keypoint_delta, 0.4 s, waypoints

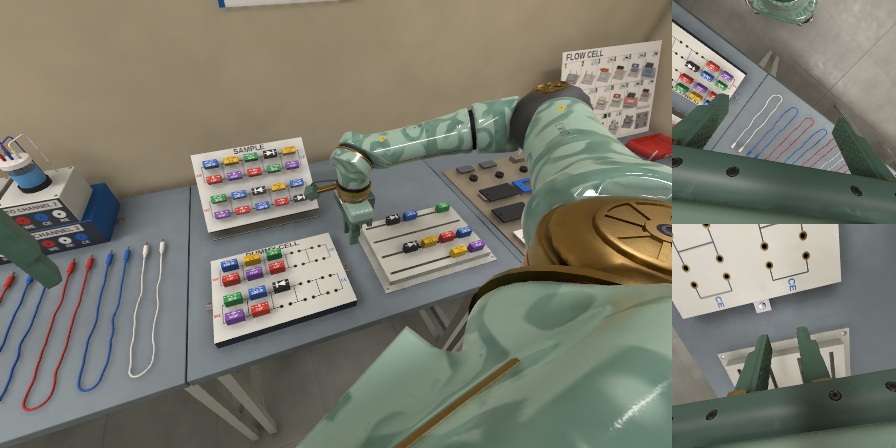R 35 505 456, 0 100 0, -32 0 95, 28. L -266 182 86, 0 100 0, -72 0 -69, 110. Base. Head -44 46. Camera 596, 0 72 69, 100 0 0

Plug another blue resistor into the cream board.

R635505594501499499501499499 L500500500 B500500500 E501500
